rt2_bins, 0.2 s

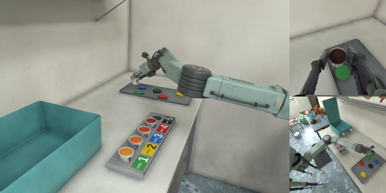R 1014 -71 110, 80 -8 -59, -10 -100 0, 47. Base. Camera 240 787 459, 59 -72 -38, -76 -65 5

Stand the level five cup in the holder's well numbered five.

0 96 147 128 128 128 133 159 128 128 128
